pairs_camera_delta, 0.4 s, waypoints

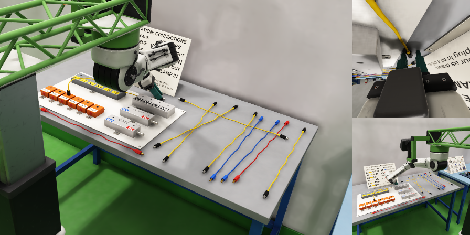R -87 -111 1951, 53 72 45, -1 -52 85, 26. Base. Camera 1813, 8 -85 -53

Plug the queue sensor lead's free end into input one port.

position x=+0 y=+2 z=+4 rotation rx=+0.2 ry=-0.1 rz=-0.1 | base forward=+0 left=+0 turn_left=+0.0
